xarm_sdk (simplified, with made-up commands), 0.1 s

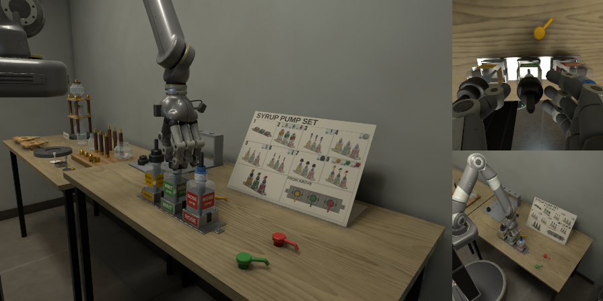R 418 -107 157, 0 0 -100, 15 -99 0, 59, tips 0 -42 176, 30 40 178, 0 40 178, -30 39 178. Base. Camera 88 -882 381, 52 82 -23, 85 -53 3
arm.set_servo_cartesian([418.2, -107.2, 156.5, 179.8, -0.1, 8.4])
arm.set_gripper_position(329)
arm.move_thumb(0.0, -42.2, 176.2)
arm.move_index(30.3, 39.6, 178.0)
arm.move_middle(0.0, 40.1, 178.2)
arm.move_ring(-30.3, 39.1, 177.9)
base.move(0.0, 0.0, 0.0)

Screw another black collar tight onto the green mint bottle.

arm.set_servo_cartesian([416.4, -107.1, 156.4, 180.1, 0.1, 34.1])
arm.move_thumb(0.0, -42.3, 176.5)
arm.move_index(30.3, 39.7, 177.9)
arm.move_middle(0.0, 40.4, 178.2)
arm.move_ring(-30.3, 38.8, 178.0)
